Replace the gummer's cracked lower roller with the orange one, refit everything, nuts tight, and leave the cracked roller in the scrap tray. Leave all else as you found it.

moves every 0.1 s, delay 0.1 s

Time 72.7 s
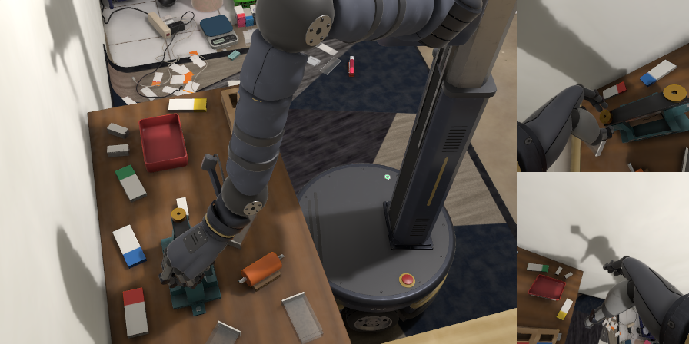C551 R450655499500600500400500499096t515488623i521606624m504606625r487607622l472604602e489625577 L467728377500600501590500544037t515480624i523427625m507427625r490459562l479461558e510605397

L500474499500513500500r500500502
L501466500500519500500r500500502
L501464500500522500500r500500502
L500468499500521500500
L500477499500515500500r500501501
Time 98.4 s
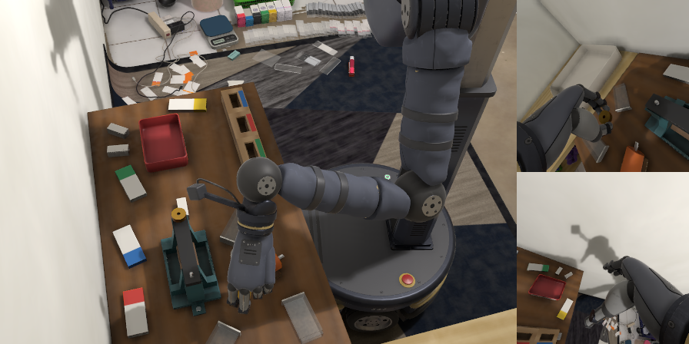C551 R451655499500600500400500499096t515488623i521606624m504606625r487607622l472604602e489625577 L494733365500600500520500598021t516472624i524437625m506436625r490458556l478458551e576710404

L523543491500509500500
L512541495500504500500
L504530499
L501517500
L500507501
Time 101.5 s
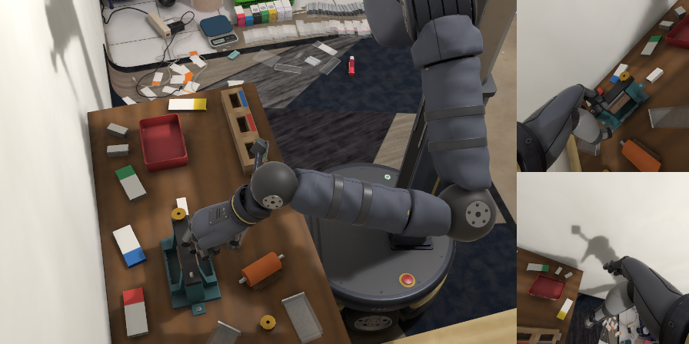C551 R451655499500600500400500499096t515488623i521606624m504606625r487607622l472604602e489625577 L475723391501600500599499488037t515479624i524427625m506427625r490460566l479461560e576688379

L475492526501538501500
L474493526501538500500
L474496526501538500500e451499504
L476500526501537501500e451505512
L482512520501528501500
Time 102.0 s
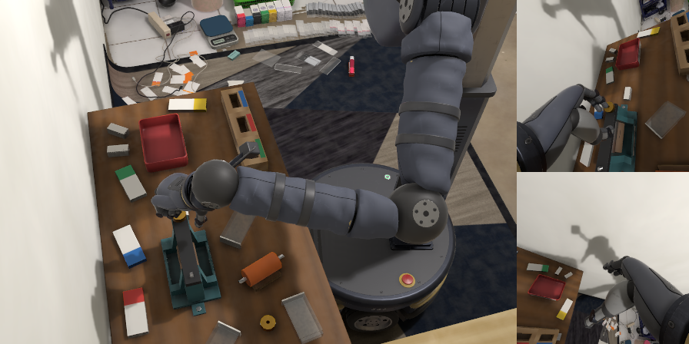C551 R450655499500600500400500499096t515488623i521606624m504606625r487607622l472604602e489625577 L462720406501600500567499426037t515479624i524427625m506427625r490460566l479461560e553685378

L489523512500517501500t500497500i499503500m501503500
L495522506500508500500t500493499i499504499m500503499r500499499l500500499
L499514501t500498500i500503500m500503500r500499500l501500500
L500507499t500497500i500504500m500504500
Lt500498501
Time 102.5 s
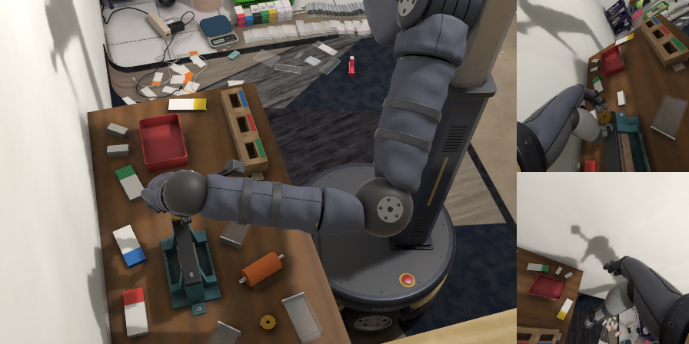C551 R451655499500600500400500499096t515488623i521606624m504606625r487607622l472604602e489625577 L459729409501600500554500416029t515475624i524431625m506431625r490459566l479461559e547688383

Li500505500m500504500
Lt500496500i500505500m500504500
Lt500495500i500505500m500504500
Lt500493498i499503499m500502499
Lt501481494i499508497m500507497r500500498l500500498
Lt503470488i498514495m499513494r500500497
Lt504468486i498516494m499515493l500500497
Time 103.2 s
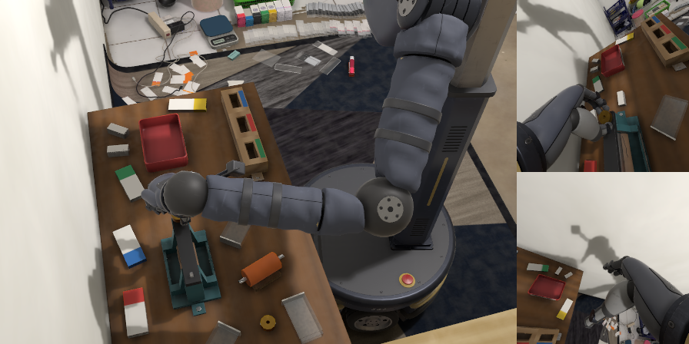C551 R451655499500600500400500499096t515488623i521606624m504606625r487607622l472604602e489625577 L459729409501600500554500416021t515471624i524436625m506435625r490459565l479461559e547688383

Lt504468487i497517494m499516493r500500497
L500500501r500500497l501500497
Lr500500497
Lr500500497l500499498
Lr500500497l500500498
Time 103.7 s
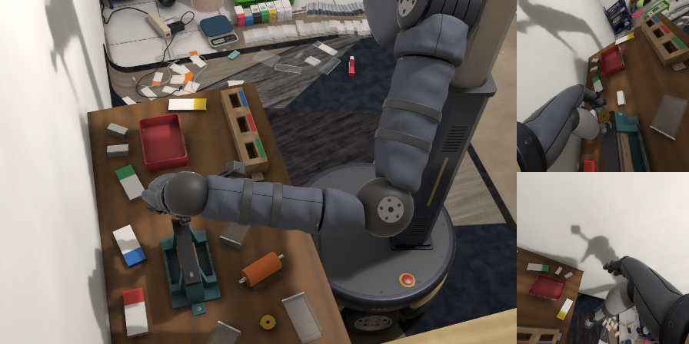C551 R450655499500600500400500499096t515488623i521606624m504606625r487607622l472604602e489625577 L459729409501600500554500416019t515470624i524436625m505436624r490460560l480461555e547688383

hold
Lr500499498l500499498
hold
L500499501
Lr499499499l500499499
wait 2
L500499501500488501500r500499499
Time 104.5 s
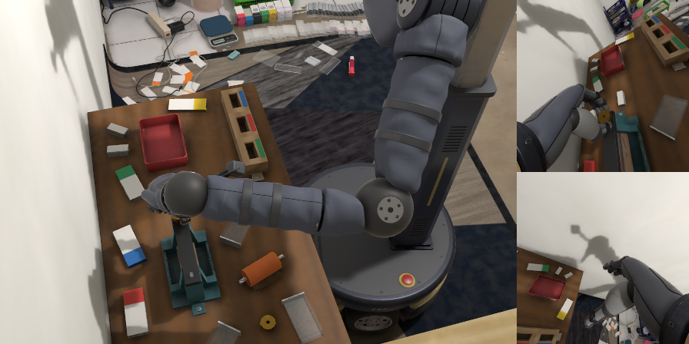C551 R450655499500600500400500499096t515488623i521606624m504606625r487607622l472604602e489625577 L459729409501600500554500416019t515470624i524437625m505436624r490458557l478459551e547688383

L500499501500476500500
L500499501500467500500
L500500501500462500500
L500500501500460500500e517511505
L500500501500459500500
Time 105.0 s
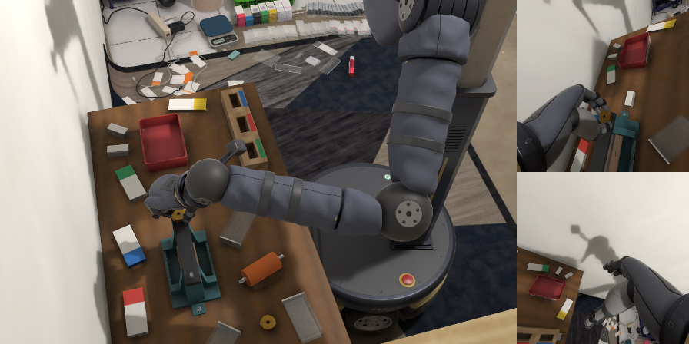C551 R451655499500600500400500499096t515488623i521606624m504606625r487607622l472604602e489625577 L459729409501600500590499455019t515470624i524437625m505436625r490457556l478458551e557691383

L500500500499459500500
L500500500499461500500
L500500500500471500500
L500500500500483500500
L500500500499492500500
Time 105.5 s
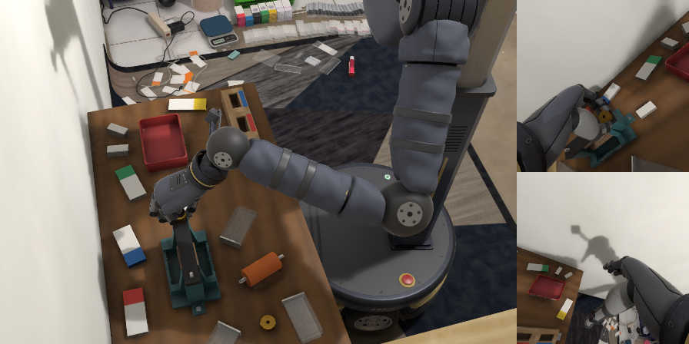C551 R450655499500600500400500499096t515488623i521606624m504606625r487607622l472604602e489625577 L459729409500600501599500516019t515470624i524437625m505436625r490457556l478458551e558699390

hold
hold
hold
Lt502468487
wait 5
L501499499
hold
hold
hold
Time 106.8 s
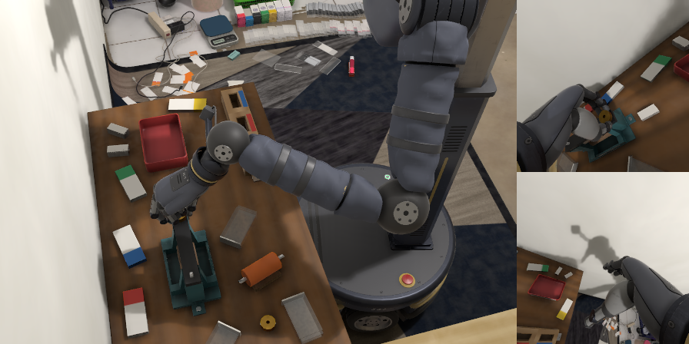C551 R450655499500600500400500499096t515488623i521606624m504606625r487607622l472604602e489626577 L459729409500600500597500523020t515471624i524436625m506436625r490457556l478458551e558700392

Lt501483495i499509497m501507497
Lt500501500i500501500m500501500
Lt500501500i500499500m500499500
Lt500502500i499497500m499498500
Lt499503500i499497500m500496500
L500500500t499508500i500493500m500492500r500501502l500501501
Li500493500m501494500r500503503l501503503
Lt500504500i500496500r500502506l500502505
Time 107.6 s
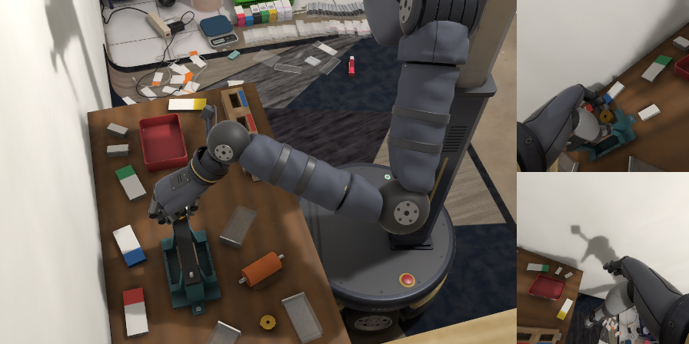C551 R451655499500600500400500499096t515488623i521606624m504606625r487607622l472604602e489625577 L459728409500600500597500523030t515476625i524431626m505430625r490458556l478459551e557700391

Lr500501504
Lr500500503l500500502
L499502495r500500502l501500502
L497502485r500500502
L491502480r500500502
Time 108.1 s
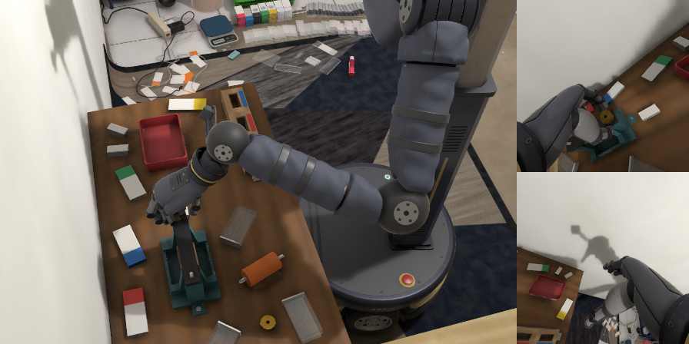C551 R451655499500600500400500499096t515488623i521606624m504606625r487607622l472604602e489626577 L458728408500600500597500523038t515480625i524427626m506427625r490460562l478461556e557700391

L484502484r500500502l500500502
L479501493r500500502
L478501503l500500502
L484501508500500500500
L496501508
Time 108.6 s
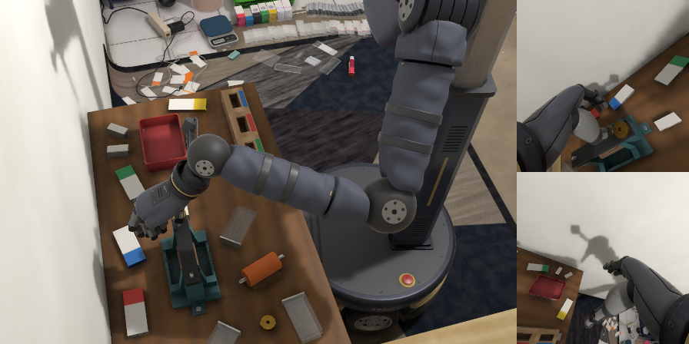C551 R450655499500600500400500499096t515488623i521606624m504606625r487607622l472604602e489626577 L450728402501600500597499523038t515480625i524427626m506427625r490460566l478461559e550699392

L508501505t501500500
L515501500t502501500
L518501501t503505501
L518501508t504508501
L513501514t505508501
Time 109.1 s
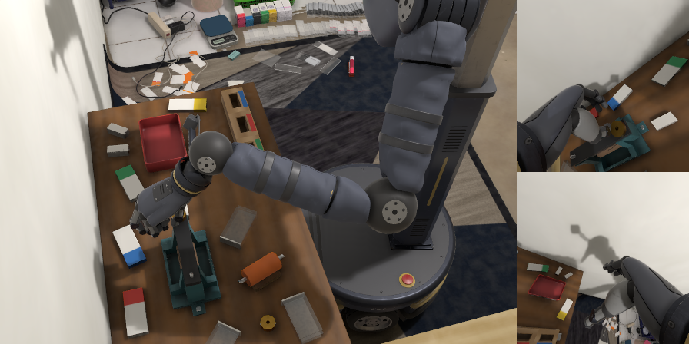C551 R450655498500600500400500499096t515488623i521606624m504606625r487607622l472604602e489626577 L454728403500600500597500522033t512475624i524427626m506427625r490460566l479461560e554699391

L505501518t506506501
L496501517t506502501
L488501512
L485501504t502498500
L484500496t501496499
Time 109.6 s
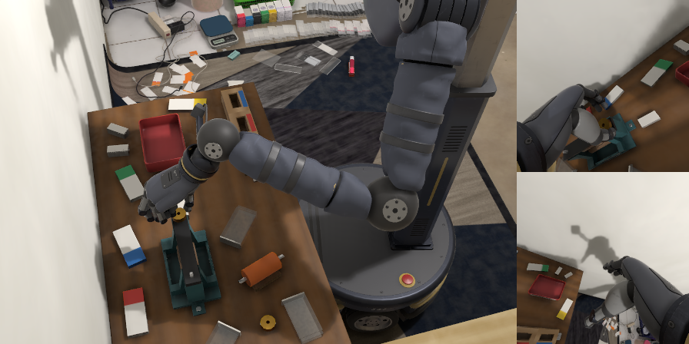C551 R451655499500600500400500499096t515488623i521606624m504606625r487607622l472604602e489625577 L454728411501600500597499522043t518485625i524427626m506427625r490460566l479461560e552701394

L488501490t499494499
L494501484t496493499
L502501481t493494499
L511501482t491496500
L518501489t489503501
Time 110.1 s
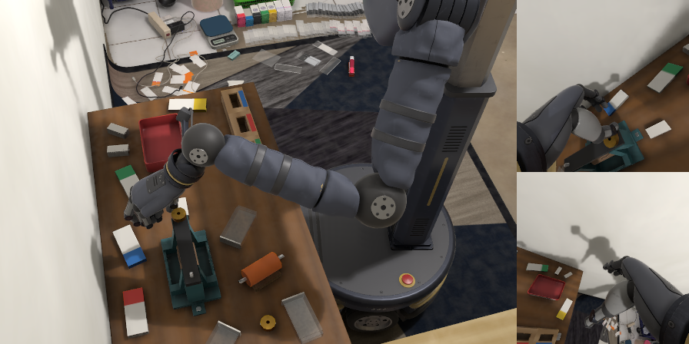C551 R450655499500600500400500499096t515488623i521606624m504606625r487607622l472604602e489625577 L449728406500600500597500523030t524472623i524427626m506427625r490460566l479461560e550699392

R502500498 L521502499t489509501
R502500500 L518502509t492515502
L510502517t496515502
L500502519t501510501
L491501515t503506501
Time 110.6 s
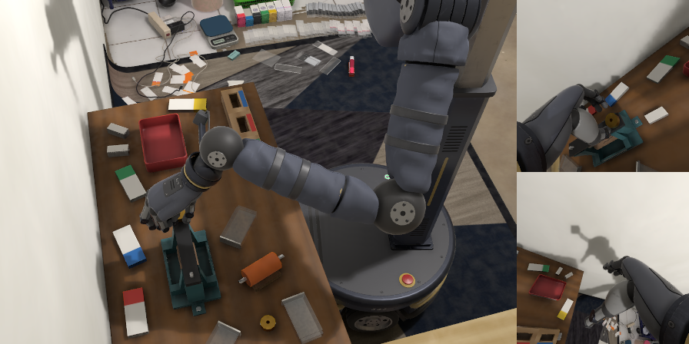C551 R451654498500600500400500499096t515488623i521606624m504606625r487607622l472604602e489625577 L456728407500600500597500523038t509480624i524427626m506427625r490460566l479461560e555700392

L486501507t504502501
R500501500 L483501499t505497501
L485501492t504492500
L489501485t502486499
L497501481t497483499
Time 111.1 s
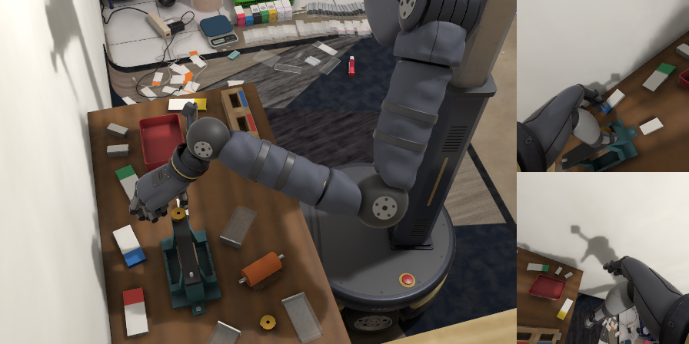C551 R451654499500600500400500499096t515488623i521606624m504606625r487607622l472604602e489625577 L450728410501600500597499523051t518494625i524427626m506427625r490460566l479461560e548701395

L507502479t492484499
L515502484t490491499
R502500497 L521502492t487502500
L520503504t489509501
L513502514t493515503
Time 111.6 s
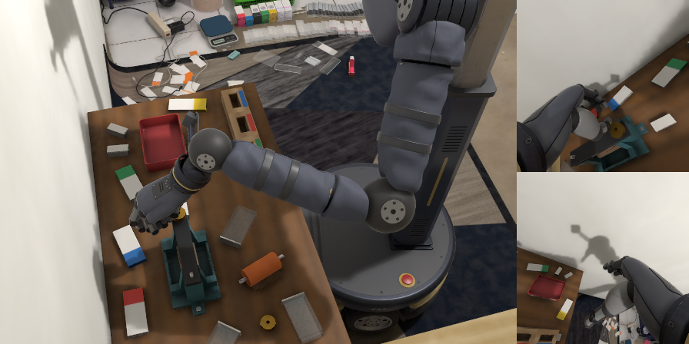C551 R450655498500600500400500499096t515488623i521606624m504606625r487607622l472604602e489625577 L454727403500600500597500523023t514465621i524427626m506427625r490460566l479461560e554699391

R500501503 L508502517t498514502
L509504512t504511502
L508504506t506507501
R500501500 L505502501t505501501
R501501499 Lt504498500
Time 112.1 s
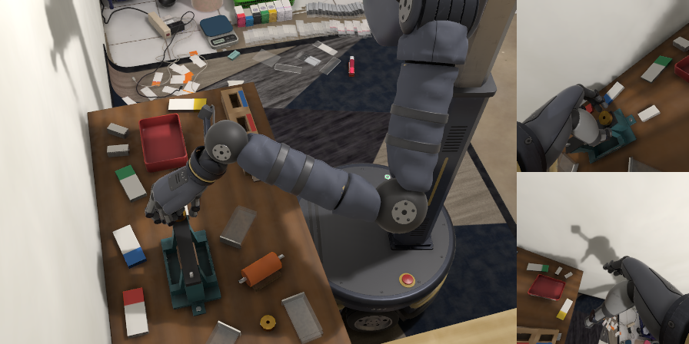C551 R450655499500600500400500499096t515488623i521606624m504606625r487607622l472604602e489625577 L458728409500600500597500523040t510482624i524427626m506427625r490460566l479461560e557700392

Lt503496500
hold
R500501501
hold
hold
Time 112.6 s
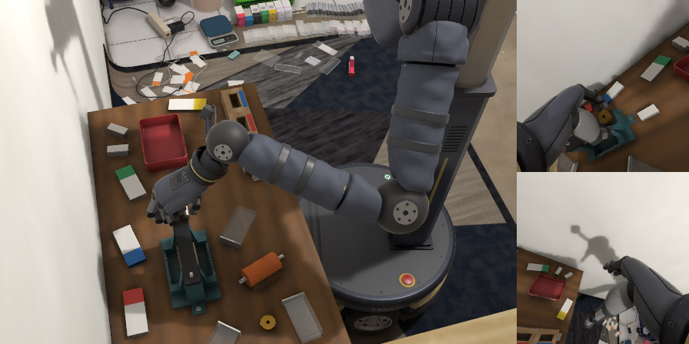C551 R450655499500600500400500499096t515488623i521606624m504606625r487607622l472604602e489625577 L459728409500600500597499523037t515480624i524427626m506427625r490460566l479461560e557700392

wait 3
L500502500
hold
hold
R500501500
hold
L499501494
L496500483
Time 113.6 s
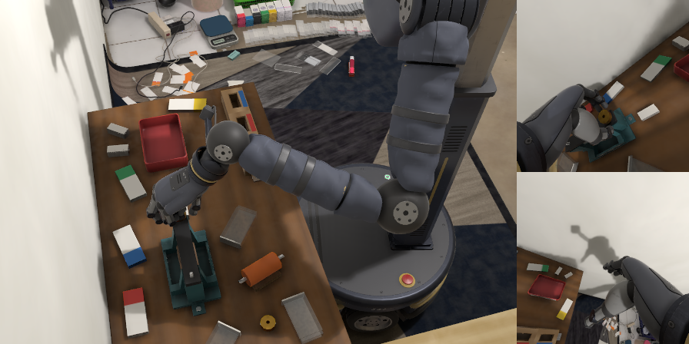C551 R450655499500600500400500499096t515488623i521606624m504606625r487607622l472604602e489625577 L459728409500600500597500522037t515479624i524427626m506427625r490460566l479461560e557700392

L489500479
L481500484
L477501495
L477501507
L485501512
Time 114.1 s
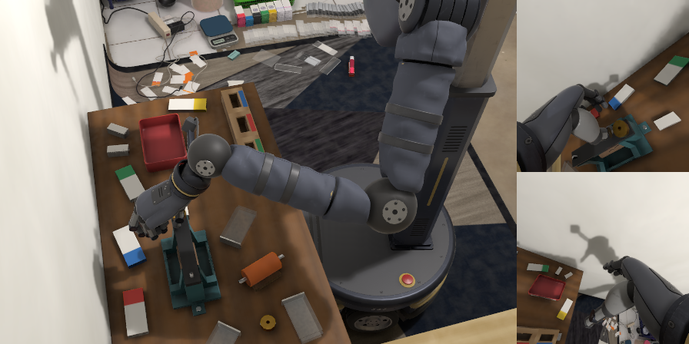C551 R450655499500600500400500499096t515488623i521606624m504606625r487607622l472604602e489625577 L450728402501600500597499523037t515479624i524427626m506427625r490460566l479461560e552698391

L497501509
L508501503t502501500
L514501497t503503500
L517501497
L519502502t502510502
